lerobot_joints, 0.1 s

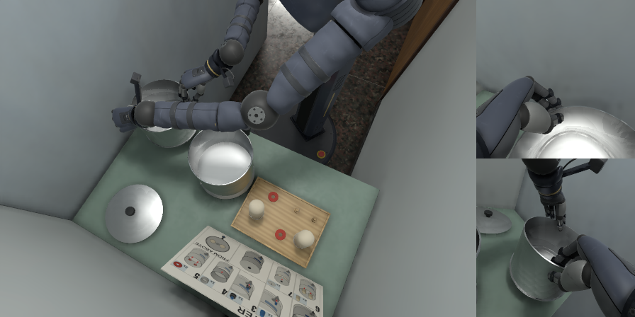R joints 2 8 -49 109 -41 -75 76, 459 -27 178, 36 9 -93, 88 -36 30, 0, tips 15 41 124, 22 53 125, 7 53 126, -10 42 57, -22 41 51. L joints 51 3 -60 47 65 -36 19, 650 -90 176, -16 -50 -85, -95 31 -1, 0, tips 15 -40 124, 23 -53 124, 4 -52 125, -10 -42 56, -21 -41 51. Torso joints 856. Base. Camera 508 519 995, -11 -33 -94, -88 46 -6
{"right_j1.pos": 2.4, "right_j2.pos": 8.1, "right_j3.pos": -48.8, "right_j4.pos": 108.8, "right_j5.pos": -41.0, "right_j6.pos": -75.1, "right_j7.pos": 75.5, "right_grip.pos": 0, "right_thumb_x.pos": 14.5, "right_thumb_y.pos": 41.2, "right_thumb_z.pos": 124.0, "right_index_x.pos": 21.7, "right_index_y.pos": 53.4, "right_index_z.pos": 124.9, "right_middle_x.pos": 7.0, "right_middle_y.pos": 53.4, "right_middle_z.pos": 125.6, "right_ring_x.pos": -10.2, "right_ring_y.pos": 41.8, "right_ring_z.pos": 56.7, "right_little_x.pos": -21.7, "right_little_y.pos": 41.3, "right_little_z.pos": 51.0, "left_j1.pos": 51.5, "left_j2.pos": 3.0, "left_j3.pos": -60.4, "left_j4.pos": 46.8, "left_j5.pos": 64.7, "left_j6.pos": -35.6, "left_j7.pos": 18.6, "left_grip.pos": 0, "left_thumb_x.pos": 14.5, "left_thumb_y.pos": -40.3, "left_thumb_z.pos": 124.1, "left_index_x.pos": 22.9, "left_index_y.pos": -52.6, "left_index_z.pos": 124.4, "left_middle_x.pos": 4.1, "left_middle_y.pos": -52.0, "left_middle_z.pos": 125.1, "left_ring_x.pos": -9.6, "left_ring_y.pos": -42.1, "left_ring_z.pos": 56.3, "left_little_x.pos": -21.5, "left_little_y.pos": -41.3, "left_little_z.pos": 51.2, "t1.pos": 855.9, "forward.pos": 0.0, "left.pos": 0.0, "turn_left.pos": 0.0}

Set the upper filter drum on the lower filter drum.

{"right_j1.pos": 5.2, "right_j2.pos": 11.3, "right_j3.pos": -49.4, "right_j4.pos": 117.8, "right_j5.pos": -34.2, "right_j6.pos": -79.7, "right_j7.pos": 68.5, "right_grip.pos": 0, "right_thumb_x.pos": 18.7, "right_thumb_y.pos": 68.3, "right_thumb_z.pos": 110.5, "right_index_x.pos": 20.1, "right_index_y.pos": 40.5, "right_index_z.pos": 119.2, "right_middle_x.pos": 4.9, "right_middle_y.pos": 38.4, "right_middle_z.pos": 117.4, "right_ring_x.pos": -10.5, "right_ring_y.pos": 41.9, "right_ring_z.pos": 56.7, "right_little_x.pos": -21.2, "right_little_y.pos": 41.0, "right_little_z.pos": 51.6, "left_j1.pos": 52.5, "left_j2.pos": 9.0, "left_j3.pos": -60.9, "left_j4.pos": 60.8, "left_j5.pos": 53.9, "left_j6.pos": -41.0, "left_j7.pos": 37.4, "left_grip.pos": 0, "left_thumb_x.pos": 19.1, "left_thumb_y.pos": -68.3, "left_thumb_z.pos": 110.7, "left_index_x.pos": 20.7, "left_index_y.pos": -41.9, "left_index_z.pos": 119.4, "left_middle_x.pos": 5.1, "left_middle_y.pos": -39.5, "left_middle_z.pos": 117.7, "left_ring_x.pos": -9.6, "left_ring_y.pos": -42.3, "left_ring_z.pos": 55.9, "left_little_x.pos": -21.1, "left_little_y.pos": -41.3, "left_little_z.pos": 51.2, "t1.pos": 856.0, "forward.pos": -0.1, "left.pos": 0.0, "turn_left.pos": 0.0}
